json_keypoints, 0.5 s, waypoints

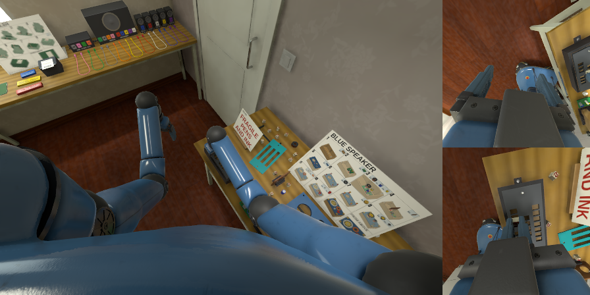R 522 115 867, 23 8 -97, 66 -74 9, 13. L 522 368 943, 0 0 -100, 0 -100 0, 94. Base. Camera 96 12 1642, 50 9 -86, 17 -98 0
{"right": {"points": [495.2, 105.2, 983.9, 511.4, 127.5, 865.9, 533.5, 102.8, 869.0]}, "left": {"points": [521.6, 368.4, 1062.6, 521.6, 311.4, 942.6, 521.6, 425.4, 942.6]}, "base": [0.0, 0.0, 0.000]}

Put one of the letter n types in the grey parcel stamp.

{"right": {"points": [490.9, 105.8, 965.3, 508.9, 126.5, 847.4, 529.6, 103.2, 850.7]}, "left": {"points": [521.6, 368.4, 1061.9, 521.6, 311.4, 941.9, 521.6, 425.4, 941.9]}}
